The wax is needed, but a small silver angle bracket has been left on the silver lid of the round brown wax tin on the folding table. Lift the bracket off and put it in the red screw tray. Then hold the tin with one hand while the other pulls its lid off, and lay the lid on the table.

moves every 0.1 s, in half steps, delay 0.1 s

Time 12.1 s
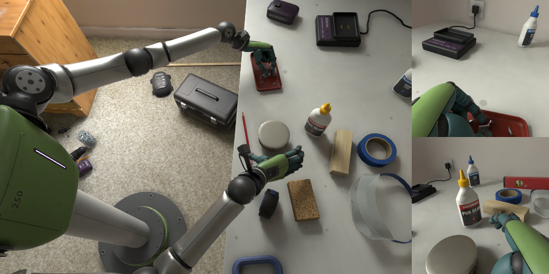C564 R534708333501571571600493506096t515464606i521630607m504631608r487631604l469625583e449684239 L542716422535573441414500449006t515468624i516439626m506455565r490458559l478461553e426677406

Lm500499504r500502503
Lm500500502r500501503l500500502
Lm500500502l500500502
Lm500500502r500500502
Lr500499502
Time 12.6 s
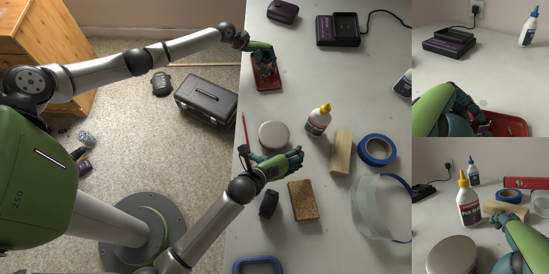C564 R534708333501571571600493506096t515464606i521630607m504631608r487631604l469625583e449684239 L542716422535573441414500449006t515468624i515438626m506457574r490460565l478461559e426677406

hold
L500488500
L500474500
L502460499
L501452492501502502500
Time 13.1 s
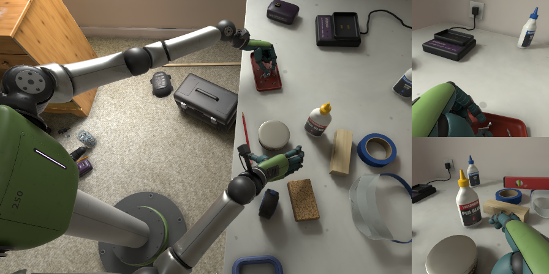C564 R534708333501571571600493506096t515464606i521630607m504631608r487631604l469625583e449684239 L542713422535573441414500449006t515468624i515438626m506456574r490460566l478461559e426677407

L502452469508508503500
R500502503 L502462445517514504500
R501510510 L502478424521520506500
R501520520 L500490412524522506500
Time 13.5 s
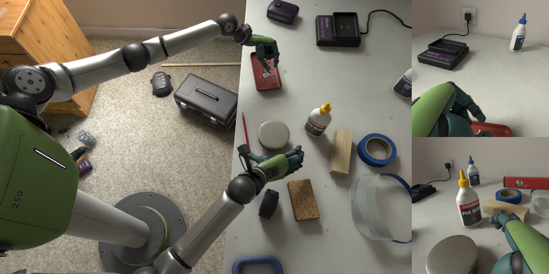C564 R534708334501571571600493506096t515464606i521630607m504631608r487631604l469625583e449684239 L542704416530578444411502454006t515468624i515438626m506456574r490460566l478461559e425675409

R504530529 L502494408524524506500e507496496
R505536533e505488530 L502496408524524506500
R503532534e511480528 L503494412524524506500
R504526531e512478526 L502496414524522506500
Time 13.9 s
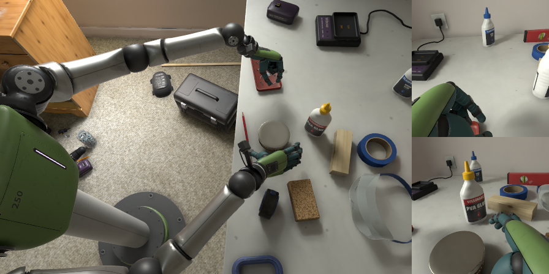C564 R535714339500571571600493506096t515464606i521630607m504631608r487631604l469625583e449683244 L542703397518588455405504470006t515468624i515438626m506456574r490460566l478461559e426675408

R504518531500500500500e512476526 L501496425521520506500
R504512529e512476526 L500498436518518505500
R504508526e508480525 L502496445515514505500
R503504521e506484522 L500496452513512502500
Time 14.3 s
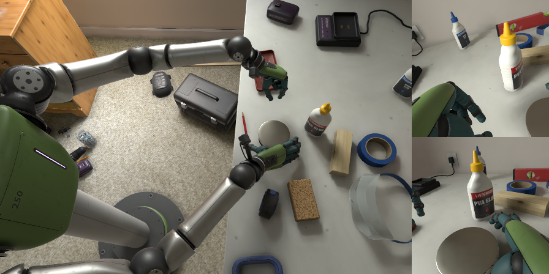C564 R536718346500571571600493506096t515464606i521630607m504631608r487631604l469625583e451678250 L542702381508594468401504486006t515468624i515438626m506456574r490460566l478461559e431674404

R500502518e504486520 L501498462510510502500
R502502514e505488514 L499500472507508502500
L500498484504504502500
R500500503
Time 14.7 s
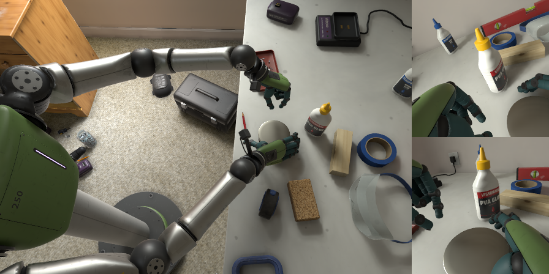C564 R536719350500571571600493506096t515464606i521630607m504631608r487631604l469625583e452675254 L542702373505597476400503493006t515468624i515438626m506456574r490460566l478461559e434673402

R500500500
hold
Rt503501504i503498503m500495507r497495506l492500500
Rt506510511i505507495
Rt504520515i505508494m500495507r498495506
